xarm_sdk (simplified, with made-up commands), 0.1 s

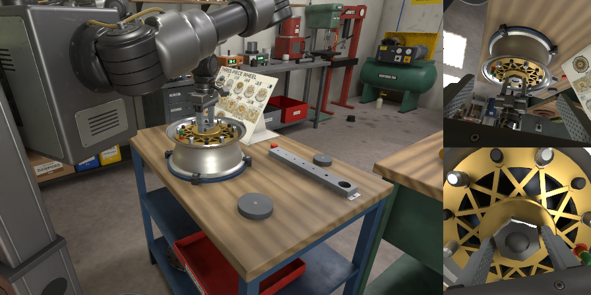R 462 -167 146, 1 0 -100, -100 -1 -1, 63. L 535 110 307, -21 -60 -77, 94 -33 0, 110. Base. Camera -295 -621 477, 80 42 -43, 46 -89 -1
right.set_servo_cartesian([461.6, -166.6, 145.8, -179.7, -0.2, -89.4])
right.set_gripper_position(488)
left.set_servo_cartesian([535.2, 109.7, 307.0, -179.9, 39.6, 71.0])
left.set_gripper_position(850)
base.move(0.0, 0.0, 0.0)

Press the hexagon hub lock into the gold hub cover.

right.set_servo_cartesian([461.4, -166.7, 145.5, -179.8, -0.2, -89.4])
right.set_gripper_position(492)
left.set_servo_cartesian([535.4, 109.7, 306.5, -179.9, 39.6, 71.0])
base.move(0.1, 0.0, 0.0)
